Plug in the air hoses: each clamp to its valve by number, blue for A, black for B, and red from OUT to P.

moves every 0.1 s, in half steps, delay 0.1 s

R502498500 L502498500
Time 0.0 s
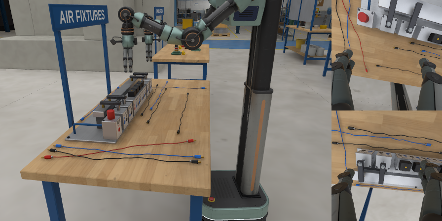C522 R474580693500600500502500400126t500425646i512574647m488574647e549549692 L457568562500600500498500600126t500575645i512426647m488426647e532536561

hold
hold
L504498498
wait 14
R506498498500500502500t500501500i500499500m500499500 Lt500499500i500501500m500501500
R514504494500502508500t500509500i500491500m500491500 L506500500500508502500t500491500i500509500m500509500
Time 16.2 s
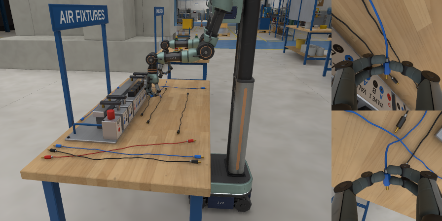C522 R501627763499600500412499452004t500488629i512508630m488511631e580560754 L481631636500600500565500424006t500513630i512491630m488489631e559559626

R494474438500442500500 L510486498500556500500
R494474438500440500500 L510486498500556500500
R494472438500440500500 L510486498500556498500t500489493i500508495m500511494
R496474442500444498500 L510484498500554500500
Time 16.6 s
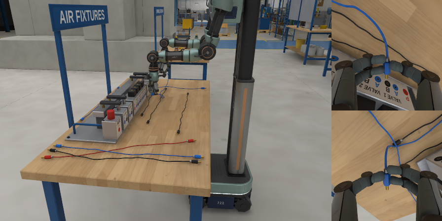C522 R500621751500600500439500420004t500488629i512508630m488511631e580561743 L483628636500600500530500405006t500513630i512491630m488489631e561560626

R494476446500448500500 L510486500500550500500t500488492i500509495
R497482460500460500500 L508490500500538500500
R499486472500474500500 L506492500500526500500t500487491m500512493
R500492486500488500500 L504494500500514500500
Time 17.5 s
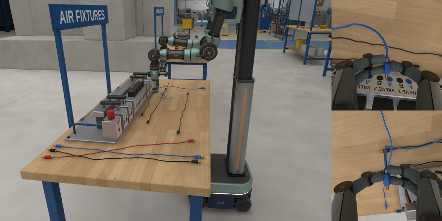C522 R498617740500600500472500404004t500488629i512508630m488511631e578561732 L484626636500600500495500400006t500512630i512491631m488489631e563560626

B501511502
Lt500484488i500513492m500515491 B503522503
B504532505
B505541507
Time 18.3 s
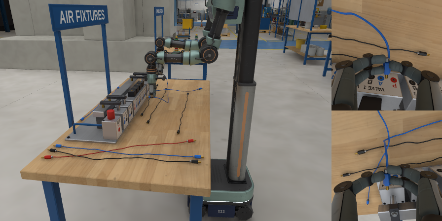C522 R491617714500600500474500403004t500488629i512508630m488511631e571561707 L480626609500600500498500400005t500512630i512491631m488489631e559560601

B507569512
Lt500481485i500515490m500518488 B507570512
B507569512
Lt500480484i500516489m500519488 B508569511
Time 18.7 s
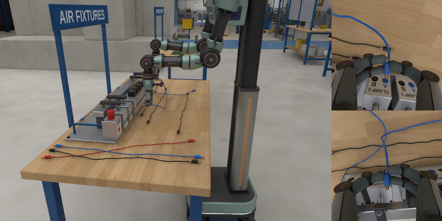C522 R484617682500600500477500403004t500488629i512508630m488511631e564561679 L477626577500600500501500400005t500512630i512491631m488489631e556560572

B507564510
Lt500479483m500519487 B507560510
B506552509
Lt500478482i500517488m500520487 B505545508
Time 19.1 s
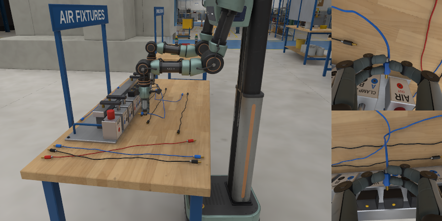C522 R479617651500600500481500402004t500488629i512508630m488511631e559561651 L474626546500600500504500400005t500512630i512491631m488489631e554560544

B504535506
B503525504
Lt500477480i500518487m500521485 B502515502
hold
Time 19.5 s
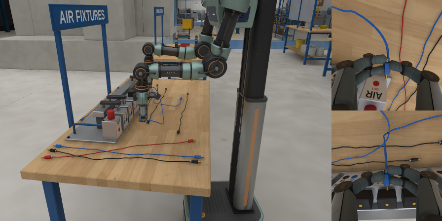C522 R476617633500600500482500402004t500488629i512508630m488511631e556561634 L473626528500600500506500400005t500512630i512491631m488489631e553560528

hold
hold
Lt500476479i500519486m500522485
hold
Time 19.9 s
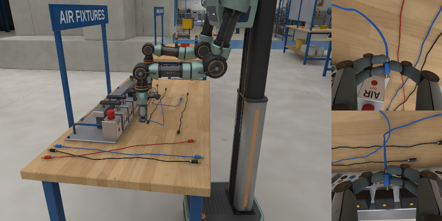C522 R476617632500600500482500402004t500488629i512508630m488511631e555561633 L473626527500600500506500400005t500512630i512491631m488489631e553560526

hold
hold
R502510498
R502526498
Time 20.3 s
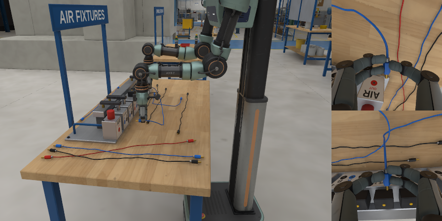C522 R475617632500600500482500402004t500488629i512508630m488511631e555561633 L473626527500600500506500400005t500512630i512491631m488489631e553560526

R500548496
R498564492500498500500
R496570492
R492564496 Lt500476478i500520486
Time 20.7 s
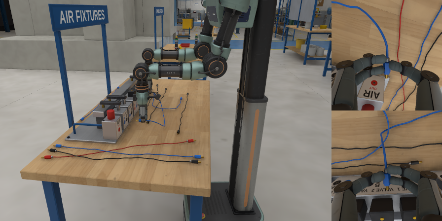C522 R475626631500600500483500401004t500488629i512508630m488511631e554561632 L473626527500600500506500400005t500512630i512491631m488489631e553560526

R490554500
R490542502
R496528502
R498516500
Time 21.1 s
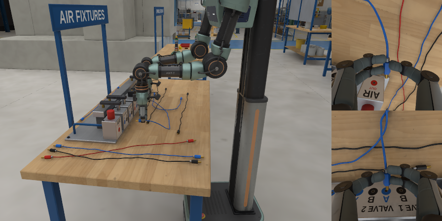C522 R473638630500600500483500401004t500488629i512508630m488511631e550560633 L473626527500600500506500400005t500512630i512492631m488489631e553560526

hold
R500500500
hold
hold
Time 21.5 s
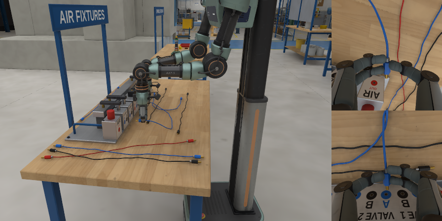C522 R472641631500600500483500401004t500488629i512508630m488511631e549560633 L473626527500600500506500400005t500512630i512492631m488489631e553560526

hold
hold
hold
R504498502
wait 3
R498498500
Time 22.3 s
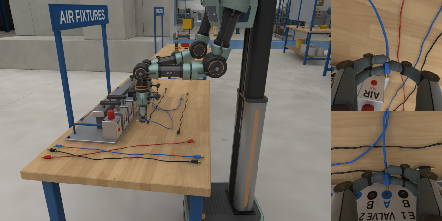C522 R472641631500600500483500401004t500488629i512508630m488511631e549560633 L473626527500600500506500400005t500512630i512492631m488489631e553560526

R494498502
R490498504
R486500506
R482500507500498498500
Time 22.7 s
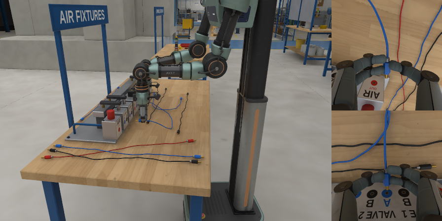C522 R471641631500600500483500401004t500488629i512508630m488511631e548559634 L473626527500600500506500400005t500512630i512492631m488489631e553560526

R484498505
R482496505500500500500
R482498503
R474496505
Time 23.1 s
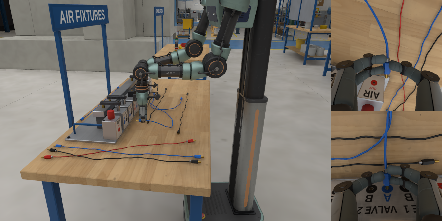C522 R467641632502600500484500401004t500488629i512508630m488511631e543558635 L473626527500600500506500400005t500512630i512492631m488489631e553560526

R466494505
R462492507
R456490508 Lt500476477i500519486
R452490508t500525480i500479485m500476484
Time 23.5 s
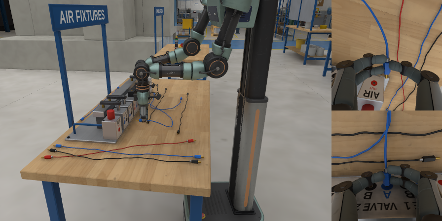C522 R465641633502600500484500401004t500488629i512508631m488511631e538556635 L474625527500600500506500400005t500512630i512492631m488489631e553560526

R458494507
R456494508
hold
hold
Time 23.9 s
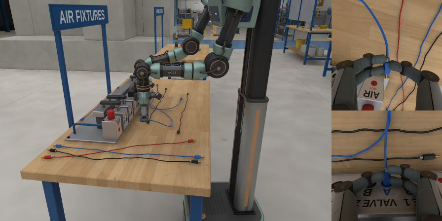C522 R464641633502600500485500401004t500488629i512508631m488511630e536555635 L475625527499600500506500400005t500512630i512491631m488489631e552560526

hold
R470494505
R482496503
R494498502
R504498500
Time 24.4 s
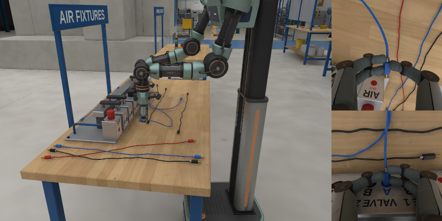C522 R464641633501600500484500401004t500488630i512508631m488511631e538556635 L474625527500600500506500400005t500512630i512491631m488489631e552560526

R506498498
hold
hold
hold
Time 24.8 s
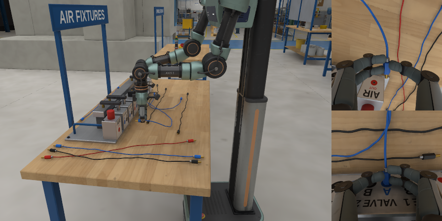C522 R464641633500600500484500401004t500488630i512508631m488511631e540557635 L473626527500600500506500400005t500512630i512491631m488489631e552560526

hold
hold
hold
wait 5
Rt500525478i500478484
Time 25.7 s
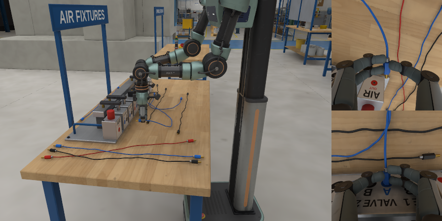C522 R464641633500600500484500401004t500488630i512508631m488511631e540557635 L473626527500600500506500400005t500512630i512491631m488489631e553560526

R506500500t500522482i500482487m500480487
Rt500510492i500494494m500492494
Rt500496500i500507499m500505499
Rt500491500i500511500m500509500
Rt500490500i500513500m500510500
Rt500492500i500508501
Rt500497500m500503500
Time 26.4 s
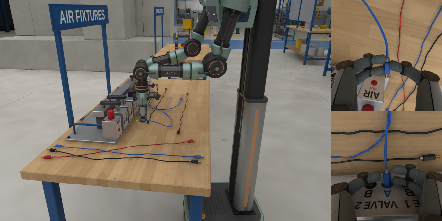C522 R465641633501600500484500401022t500480629i512518630m488519630e540557635 L473626527500600500506500400005t500512630i512491631m488489631e553560526

Rt500501500m500500501
Rt500501500i500499500m500499500
R500498500m500499500
hold
R500498500
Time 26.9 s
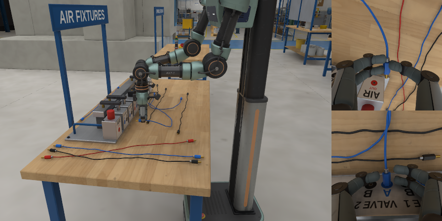C522 R465641633501600500484500401024t500479629i512519630m488520631e540557635 L473626527500600500506500400005t500512630i512491631m488489631e553560526

R500494500
R500486500
R502476500
R506464500
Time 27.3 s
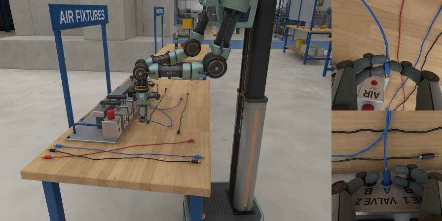C522 R465640633501600500484500401023t500479629i512519630m488520631e540557635 L473626527500600500506500400005t500512630i512491631m488489631e553560526

R512452498
R518448497
R520454497
R518466497
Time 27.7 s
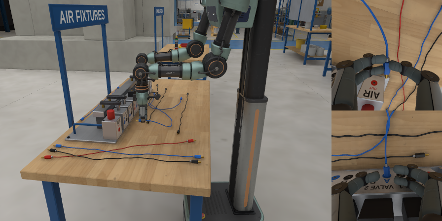C522 R467630632500600500484500401023t500479629i512519630m488520631e545558634 L473626527500600500506500400005t500512630i512491631m488489631e553560526

R512478498
hold
hold
hold
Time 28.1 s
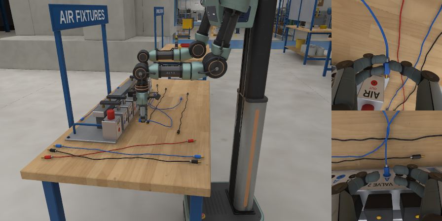C522 R469627632501600500484500401023t500479629i512519630m488520631e548559634 L473626527500600500506500400005t500512630i512491631m488489631e553560526

hold
B500499499
B500499491
B501499474
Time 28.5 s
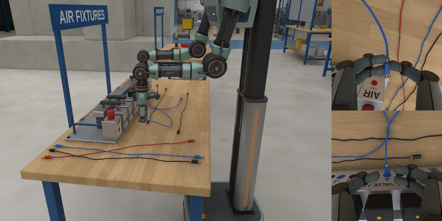C522 R469627632501600500484500401023t500479629i512519630m488520631e547559634 L473626527500600500506500400005t500512630i512491631m488489631e553560526

B501500456
Lt500476476m500522486 B501499444
B501499441
R504498502 B502499445
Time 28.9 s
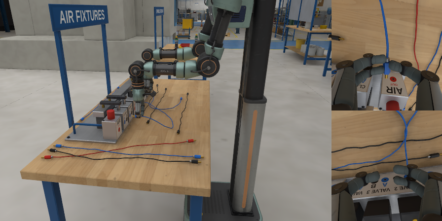C522 R476627648501600500471500404023t500479629i512519630m488520631e553559638 L467626543500600500493500400005t500512630i512491631m488489631e547560531

B501499457
B501499476
hold
hold
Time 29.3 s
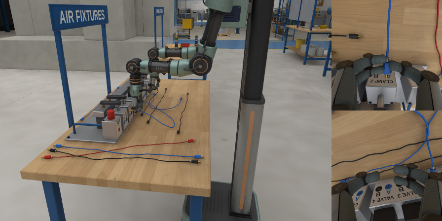C522 R484627660501600499461500408023t500479629i512519630m488520631e561559643 L463626557500600500482500402004t500512630i512491631m488489631e541560537

B500500500
hold
L500508498
L498520496500498500500
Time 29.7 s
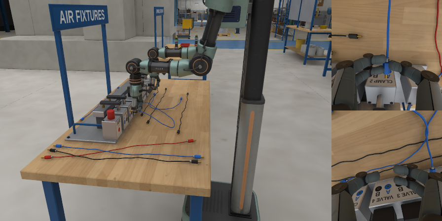C522 R484627659501600500461500408023t500479629i512519630m488520631e561559643 L463626556500600500482500402004t500512630i512491631m488489631e540560537

L494536494
L490550492
L488552494
L488544498
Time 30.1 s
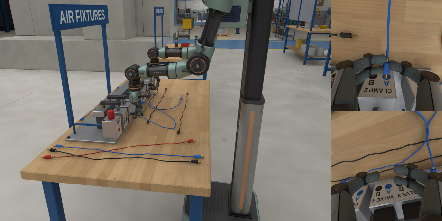C522 R484627660501600500461500408023t500479629i512519630m488520631e561559643 L461635555500600500483500401004t500511630i512491631m488489631e538560536

L492530502
L496518502
hold
L502500500
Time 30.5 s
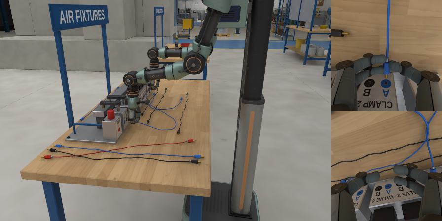C522 R484627660501600500461500408023t500479629i512519630m488520631e561559643 L459641555500600500483500401004t500511630i512491631m488489631e533559536

hold
hold
hold
L498498500
L494498500
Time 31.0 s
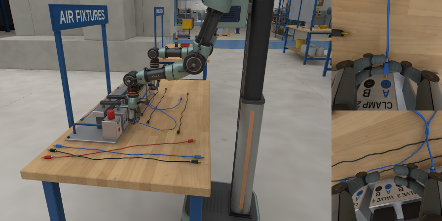C522 R484627659501600500461500408023t500479629i512519630m488520631e561559643 L460641555500600500483500401004t500511630i512491631m488489631e533559536

L488498500
L486498500
L484500501
L482498503
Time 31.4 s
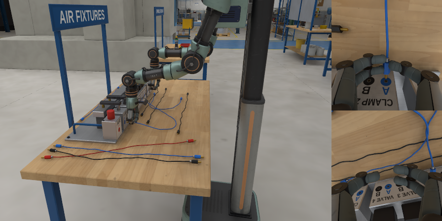C522 R484627660501600500461500408023t500479629i512519630m488520631e561559643 L457641555500600500483500401004t500511630i512491631m488489631e531558536

L482498503
L480496503
L472496503502500502500
L464496505t500475478i500522484m500525484
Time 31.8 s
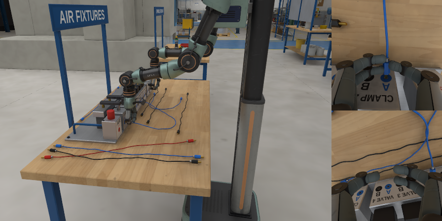C522 R484627659501600500461500408023t500479629i512519630m488520631e561559643 L454641556500600500483500401004t500511630i512491631m488489631e527556537

L462496505
L454494506
L454494506
L454494506
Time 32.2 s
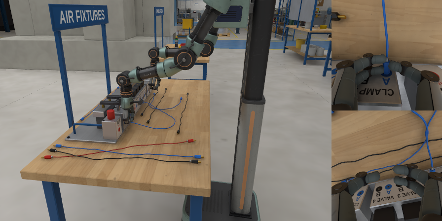C522 R485626659500600500461500408023t500479629i512519630m488520631e560559643 L452641556502600500483501401004t500511630i512491631m488489631e521554537

hold
hold
L454494508
hold
L456494508
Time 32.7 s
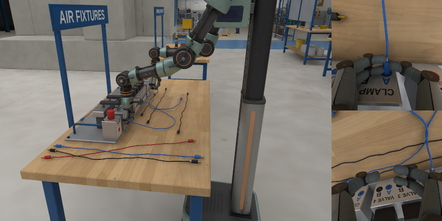C522 R485626659500600500461500408023t500479629i512519630m488520631e560559643 L452641556502600500483501402004t500511630i512491631m488489631e520553538

L466496505
L480496503
L494498500
L504500500
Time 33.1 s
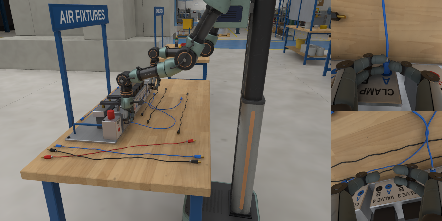C522 R484627660500600500461500408023t500479629i512519630m488520631e560559643 L452641556500600501483501401004t500511630i512491631m488489632e522554537

L506500500
hold
hold
Lt500474479i500522484
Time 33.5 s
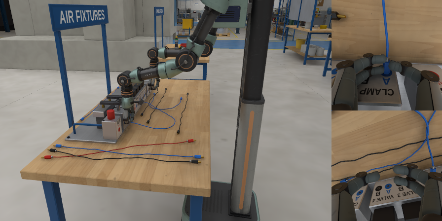C522 R483627660501600500461500408023t500479629i512519630m488520631e560559643 L452641556500600501483501401004t500512630i512492631m488489632e525556537

Lt500481485i500515489m500517489
Lt500495495i500501496m500503496
Lt500508500i500490499m500493499
Lt500510501i500488499m500491499
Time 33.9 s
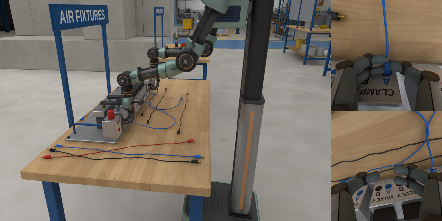C522 R484627660501600500461500408023t500479629i512519630m488520631e561559643 L452641556500600501483501401005t500512630i512491631m488489631e525556537

Lt500511502i500488501m500490500
Lt500506500i500494501m500495500
Lt500501499i500499500
Li500501500m500501500
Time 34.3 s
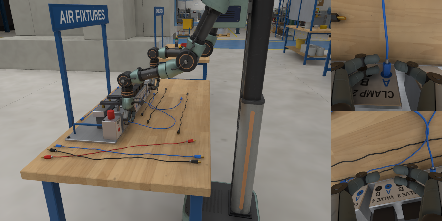C522 R484627659501600500461500408023t500479629i512519630m488520631e561559643 L452641556500600501483501401024t500521629i512480631m488480630e525556537

hold
L500498500t500499500
L498496500
L498494500
L502486498
L504474498
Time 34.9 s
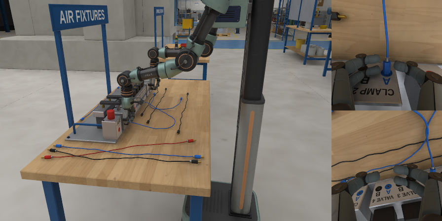C522 R484627660501600500461500408023t500479629i512519630m488520631e561559643 L452641556500600501483501401023t500521629i512481630m488481630e525555537

L510458498
L518448497
L532454493
L544466490
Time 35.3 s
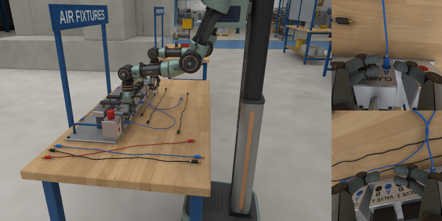C522 R484627660501600500461500408023t500479629i512519630m488520631e561559643 L454632556500600501483501401023t500521629i512481630m488481630e529557536

L544484490
L536496491
L522502495
hold
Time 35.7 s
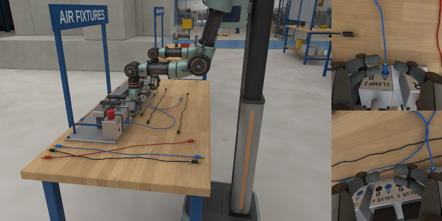C522 R484627659501600500461500408023t500479629i512519630m488520631e561559643 L462629554500600501483501401023t500521629i512481630m488481630e538560535

hold
hold
B500499500
B501491500
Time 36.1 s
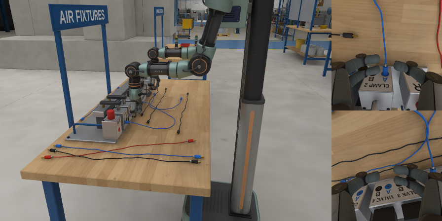C522 R484627660501600500461500408023t500479629i512519630m488520631e561559643 L462630554500600501483501401023t500521629i512481630m488481630e539560535

B502477499
B503462499
B504450499
B505443499
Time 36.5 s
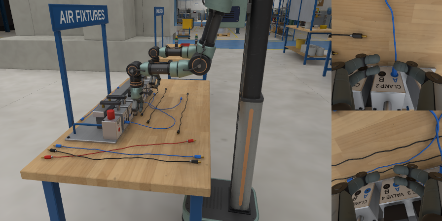C522 R485626669501600500461501408023t500479629i512519630m488520631e562559651 L464630564500600501483501401023t500521629i512481630m488481630e540560543

B505441498
B504448498
B504458499
B502473500
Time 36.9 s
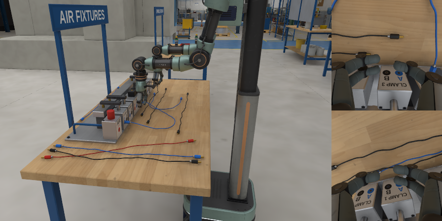C522 R489627695501600499460499408023t500479629i512519630m488520631e566559674 L467629590500600500482500402023t500521629i512481630m488481630e543560566

hold
hold
hold
hold
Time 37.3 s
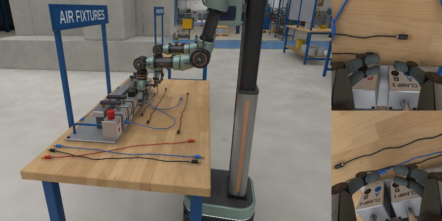C522 R490627698501600500460500408023t500479629i512519630m488520631e567559681 L468629593500600501482501402023t500521629i512481630m488481630e545560573

hold
hold
hold
hold
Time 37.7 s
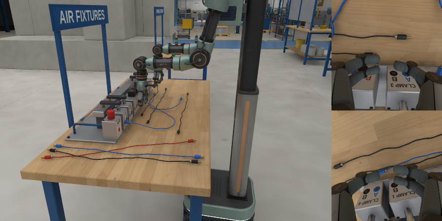C522 R490627698501600500460500408023t500479629i512519630m488520631e567559681 L468629593500600501482501402023t500521629i512481630m488481630e544560573

hold
hold
R502498500500502500500 L502498498500498500500
R504500508500508500500 L504498498500492500500
